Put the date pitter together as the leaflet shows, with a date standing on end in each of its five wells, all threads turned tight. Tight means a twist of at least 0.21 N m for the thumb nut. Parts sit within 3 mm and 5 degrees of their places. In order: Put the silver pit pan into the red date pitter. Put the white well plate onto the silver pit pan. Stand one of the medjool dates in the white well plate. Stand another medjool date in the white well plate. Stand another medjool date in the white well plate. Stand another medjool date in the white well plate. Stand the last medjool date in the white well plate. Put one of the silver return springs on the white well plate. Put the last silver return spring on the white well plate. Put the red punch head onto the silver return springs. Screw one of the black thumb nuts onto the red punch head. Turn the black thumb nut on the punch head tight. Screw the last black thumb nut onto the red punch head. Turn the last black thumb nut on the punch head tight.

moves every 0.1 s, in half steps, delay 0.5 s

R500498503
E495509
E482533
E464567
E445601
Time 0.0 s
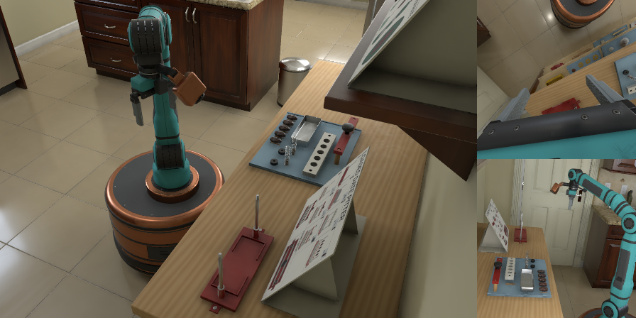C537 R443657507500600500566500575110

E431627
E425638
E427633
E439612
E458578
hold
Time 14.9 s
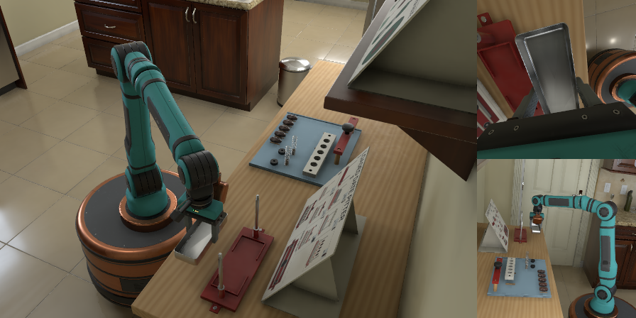C537 R477719447500600500409500542069

hold
hold
hold
R502496504
R503496505
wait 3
R508498498
R521498493499500498500
R544500482498500496500
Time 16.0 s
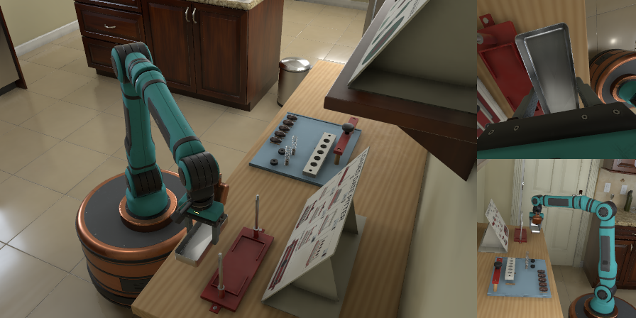C537 R477719448500600500409500542069

R562500471496500495500
R574500466496500495500
R579502466493500494500
R577506466495500494500
R570512470495500494500
R555524477
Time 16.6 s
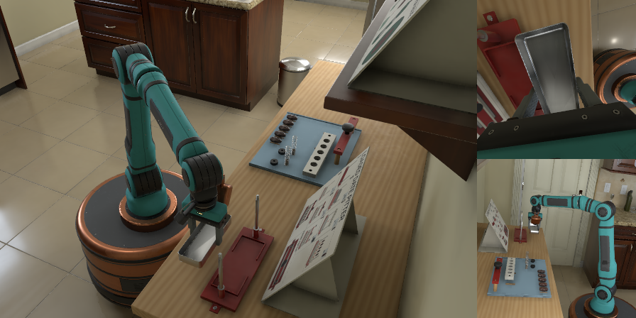C537 R482719445501600499409501542069

R539530484
R521530493
R508524498
R502516504
R500512504
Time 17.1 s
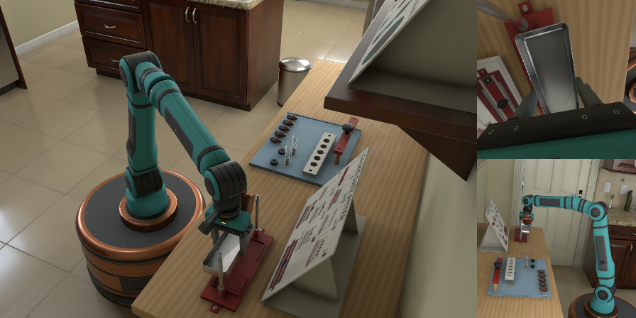C537 R499721437505600496409506542069

R499504507
R496500511
R496498511499498503500
R498500510502498504500
R497502508503500507500
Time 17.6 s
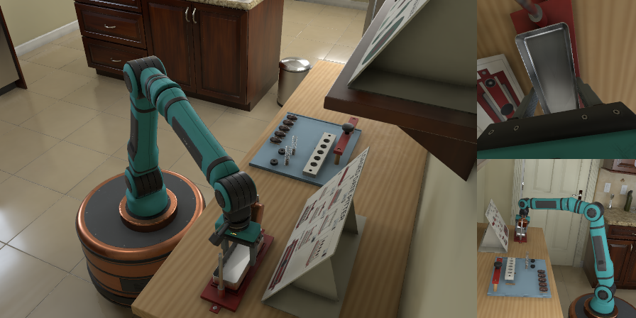C537 R503728436505600495409507542069

R497504508504500509500
R498506505505500511500
R499504503
hold
hold
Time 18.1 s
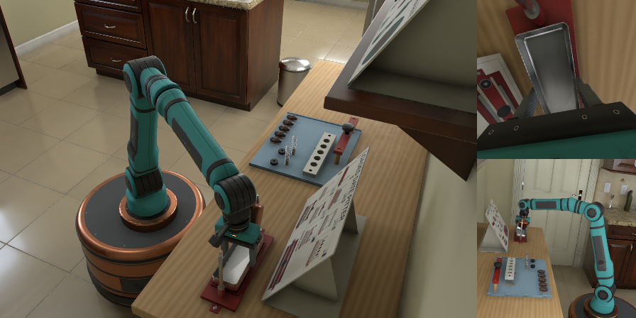C537 R503729436505600497409506542069

hold
R499498503501500502513
hold
hold
hold
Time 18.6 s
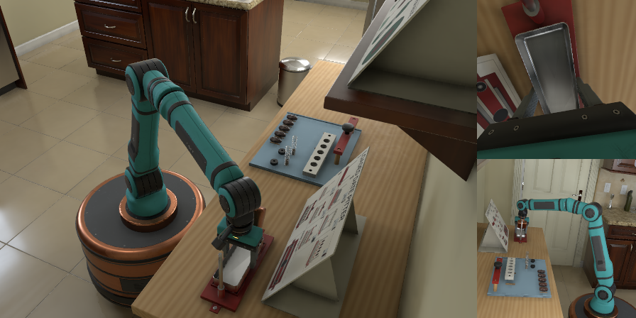C537 R503730436501600499409501542069

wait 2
R499486503
R499470503
R495442504
R486424509
R455428523
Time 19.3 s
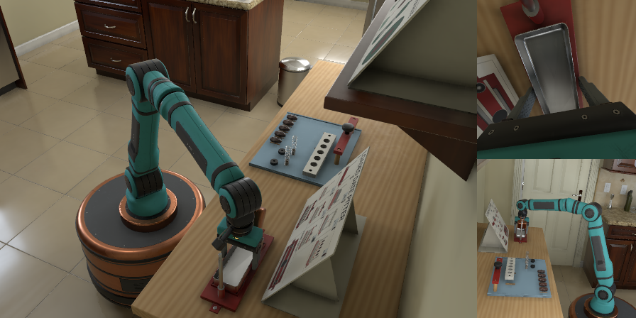C537 R503730436500600500409500542082

R421446539
R392466552
R386476559499500498500
R417482563492500488500
R460486567484500474500
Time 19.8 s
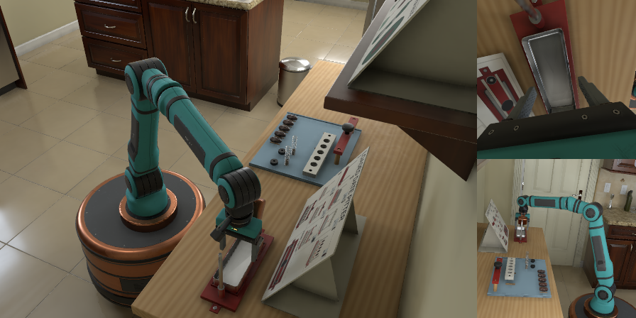C537 R500719437500600500409500542082

R517488569473500460500
R557488571465500448500
R581488571460500441500
R588486572461500439478
R589484576466500443500
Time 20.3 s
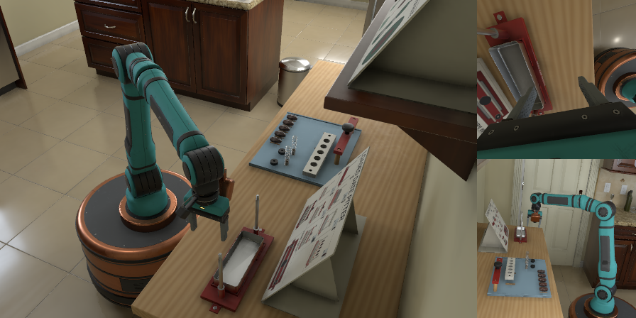C537 R480714450507600496409508542082

R593484582471500449500
R600484596476500456500
R609486608482500458500
R613486615487498464500
R614488617492498471500
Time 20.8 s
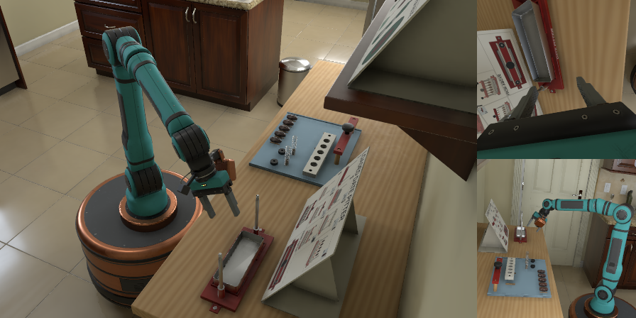C537 R496712465546584470423554533060

R614488619498496481500
R611490622505496487500
R610494622510494498500
R611496623515494504500
R610498623519494516500
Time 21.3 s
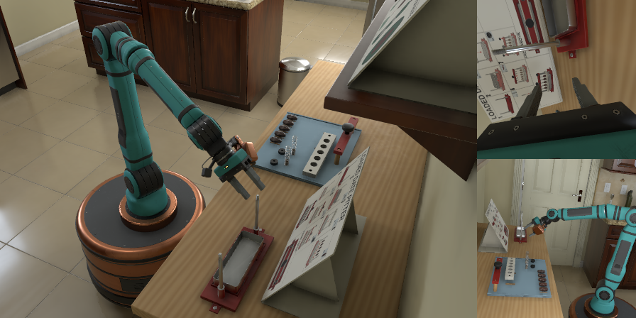C537 R519709488567562460442578525060

R605498625523496524500
R597500617525496532500
R588502610526496538500
R576504598530496548500
R568504593532496556500
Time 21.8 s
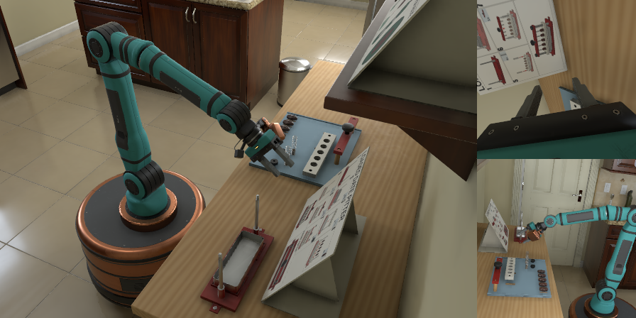C537 R544708514569564466443577529060

R560502588534496564500
R557502587533496564500
R550502580532496562500
R543508572527498553500
R535528561518498536500
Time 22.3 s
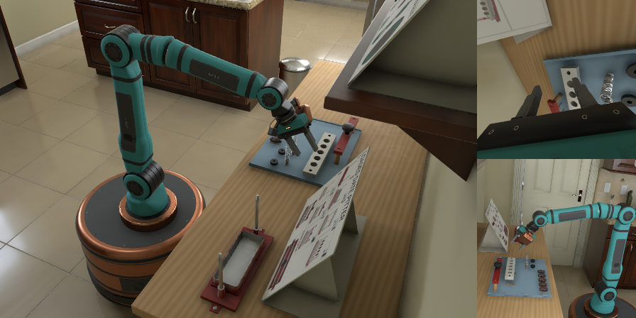C537 R562709538545587483422548541060

R530548552509500518500
R521550539
R514538524
R506518513
hold
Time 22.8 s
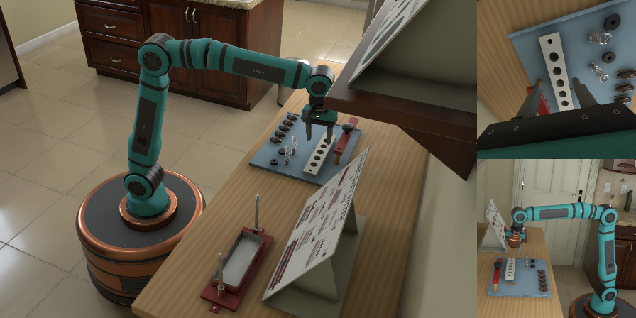C537 R574711555505600503410503544060

hold
hold
hold
hold
R496498497
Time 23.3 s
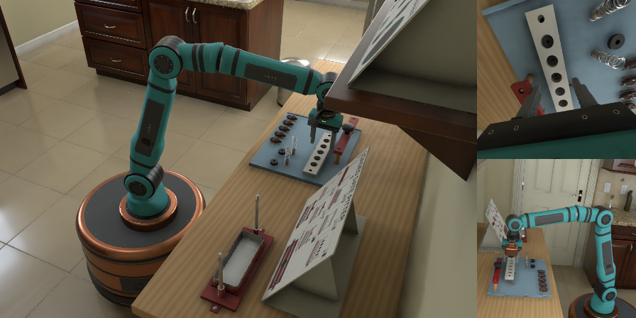C537 R577719560503600505410500545060

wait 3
R497508499
R497520499500498500500
R495538498
R496548500
R496546500
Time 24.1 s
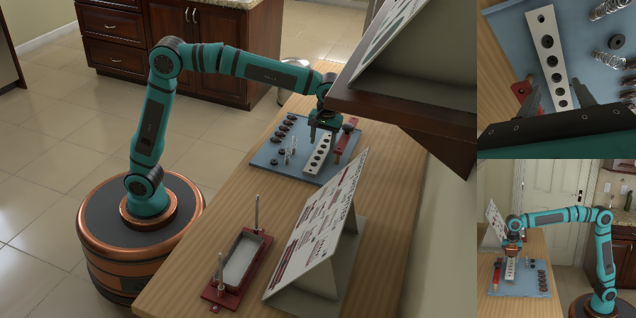C537 R577719560503600505410500545060

R497534499
R497518499
hold
hold
R498496501500500500460
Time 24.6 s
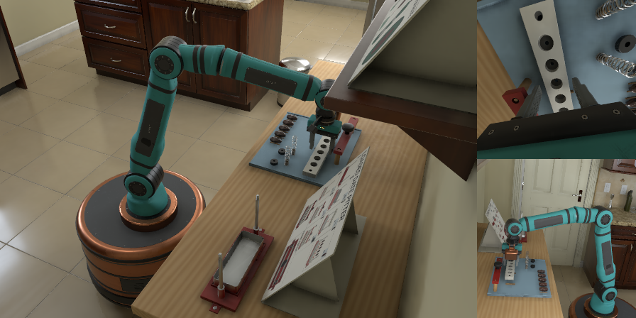C537 R577728560502600505410500544060

R498496501500500500460
R498496501500500500460
R497496499500500500490
R497496499500500500490
R497496499500500500490
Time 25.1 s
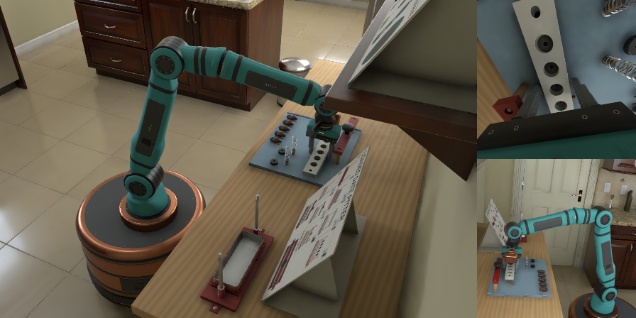C537 R577730560502600505410500544059

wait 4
R498484501
R498468501
R496438500
R496410500
R497388499
R496380495
R482390477
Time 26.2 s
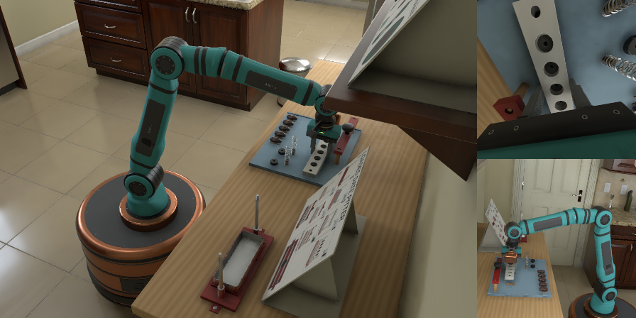C537 R577730560502600505410500544047

R464404453
R440422418
R422436393498500501500
R409448377
R406454375
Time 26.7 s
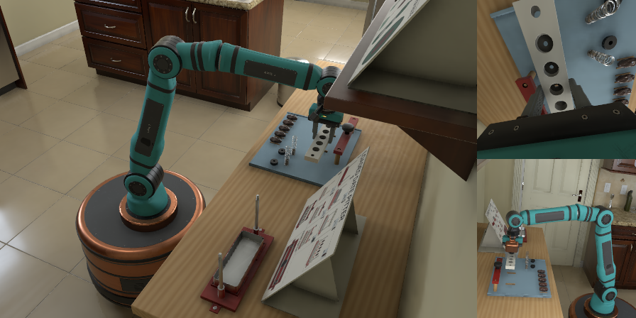C537 R577709560502600505410500544047

R404460371
R404464371496498502500
R403470369
R404472369
R403476369
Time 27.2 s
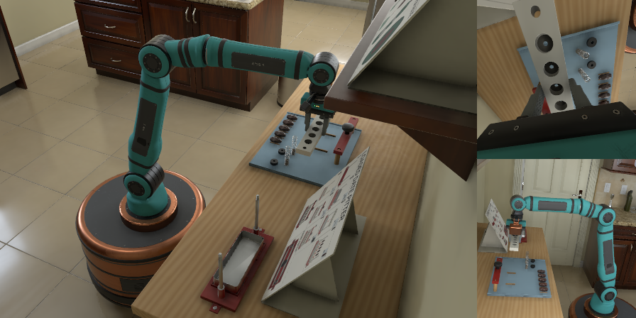C537 R562694539502600505410500544047

R405478368496500502500
R405480368
R403480369
R403482369
R403486369496498502500
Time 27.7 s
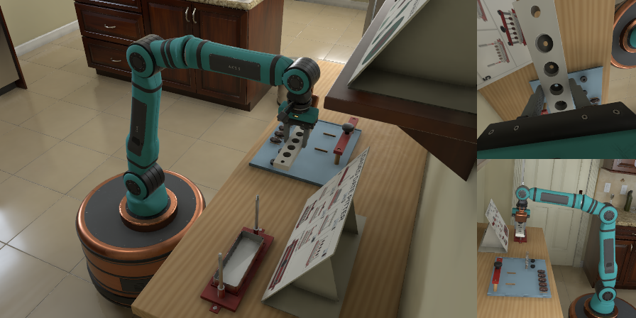C537 R541686511502600504409500542047

R405490368
R404494368
R404502368497500503500
R408506370
R422510382
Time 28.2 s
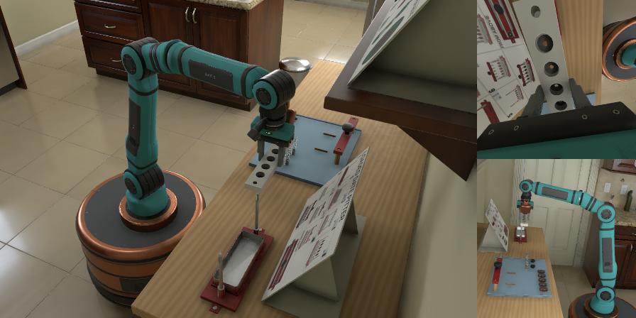C537 R520682481502600503409500542047

R444514396
R489520419
R533526443
R552522465
R546516481
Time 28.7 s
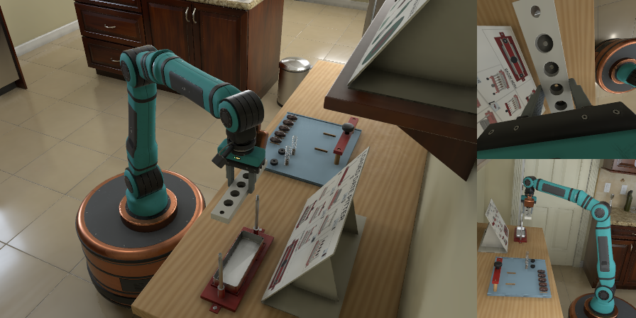C537 R499682452500600501409500541047

R523506492
hold
hold
hold
hold
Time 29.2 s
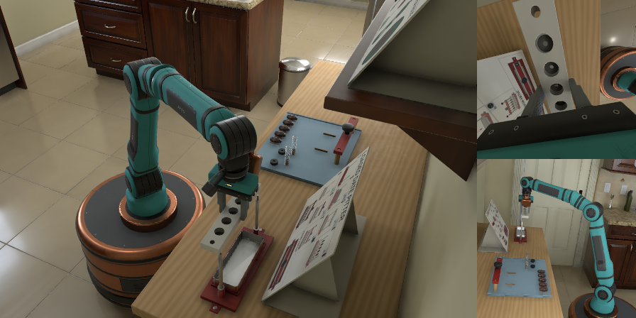C537 R501688436499600501409499542047

R502496504
R502496505
R503496507
hold
hold
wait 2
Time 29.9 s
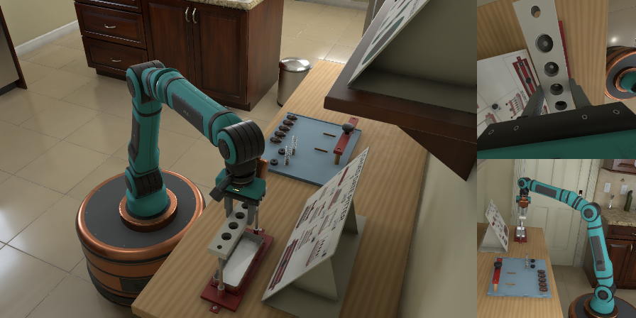C537 R503688436500600501409500542047

R499500503
R499504503497498499500
R499506503
R500508504
R502508504
R501508502
R499506503
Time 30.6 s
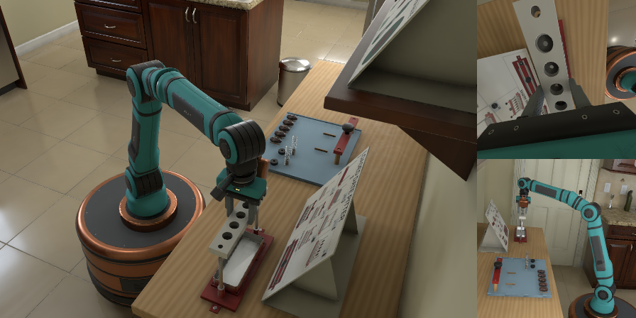C537 R503689436500600501409500541047

R499508503
hold
hold
hold
R500506504
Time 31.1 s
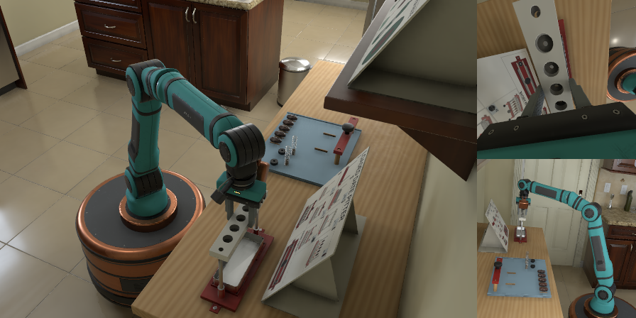C537 R503692436500600500409500541047

R499520503
R499540503
R499554503
R500570504
R500578504
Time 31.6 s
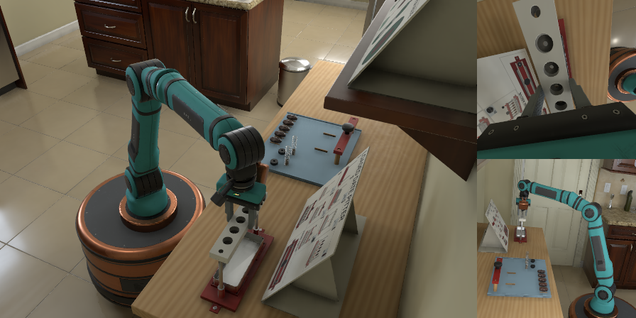C537 R503693436500600500409500541047

R501580502
R501578502
R499562503
R500546504
R500528504
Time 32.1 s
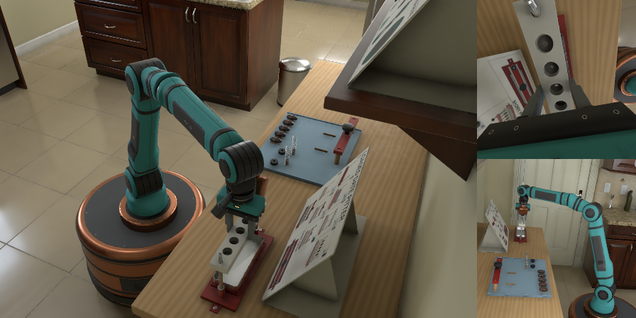C537 R503706436500600500409500541047

R501520502
hold
hold
hold
R500498504500500500513
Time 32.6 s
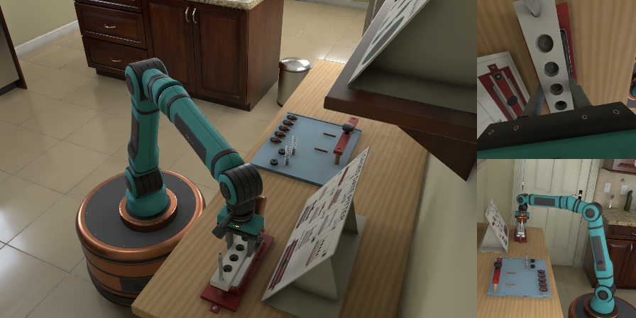C537 R503720436500600500409500541047

hold
hold
hold
hold
hold
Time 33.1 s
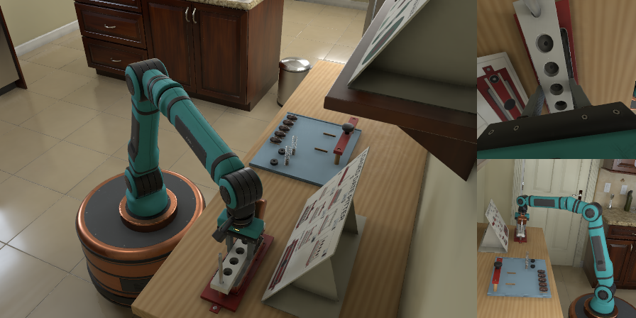C537 R503722436500600500409500541054

hold
R501484502
R499468503
R490444507
R473428514
R439436530
R406456545
R383476557
R386482562498502496500
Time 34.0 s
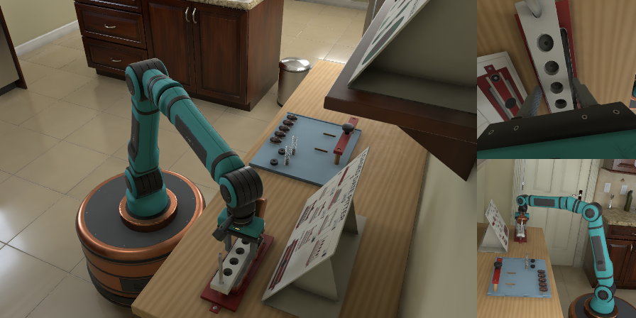C537 R503718436500600500409500541060

R424488569493508484500
R468492576484516465500
R510494582477524451500
R531494585474528444500
R541494587472530440500
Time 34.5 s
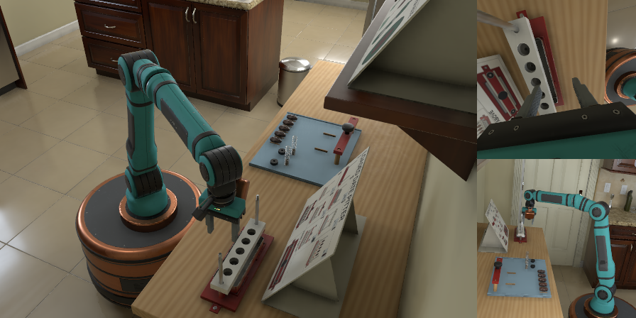C537 R486709444501600500409501541060

R545494588471530438475
R545492593476530441500
R543492601484530444500
R548494618497530449500
R550498635509532450500
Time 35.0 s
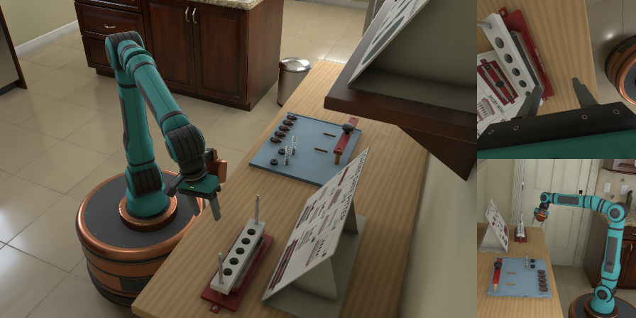C537 R482708461529594484421533552060

R555498649519532454500
R554500655524530458500
R554500658531528466500
R553502657537526472500
R551504653540524478500
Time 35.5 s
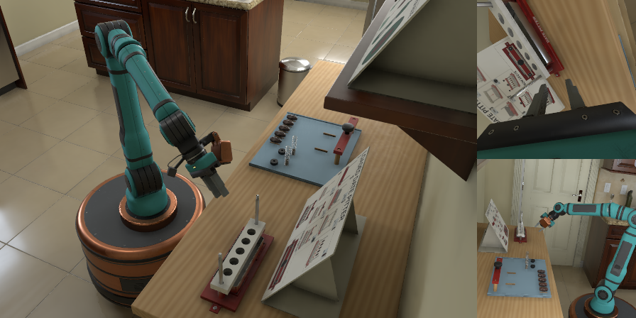C537 R492707483558572462456567561035

R549504649539522481500
R547504646539522483500
R547504643538522485500
R546504641538522487500
R547504639537522489500
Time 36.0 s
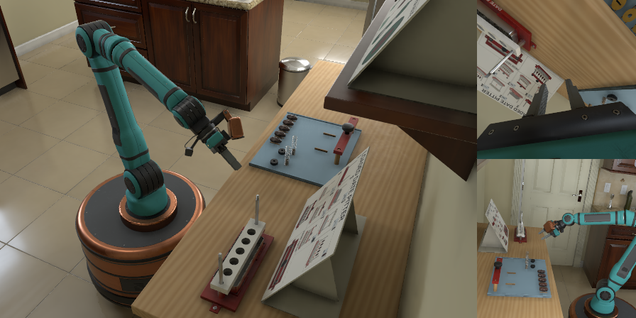C537 R504708517567563461491559581035

R545502638537522488500
R543502633532522485500
R541502626527524482500
R544502623522526480500
R545502622524528481500
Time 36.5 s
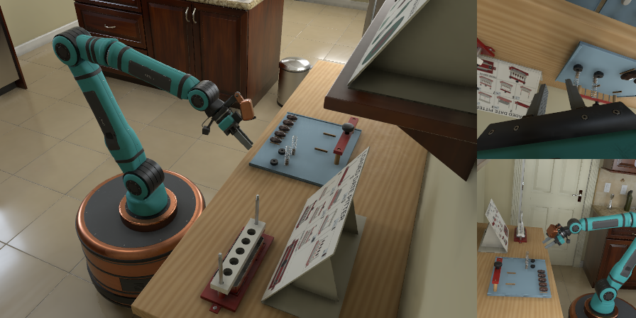C537 R514709548568565467513533593035

R545516603520524483500
R542544563513514489500
R536562523
R528558503
R516538497
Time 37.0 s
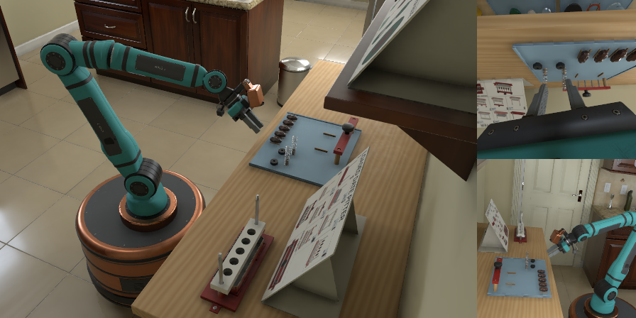C537 R523710576570564468534510593035

R506516499
hold
hold
hold
hold
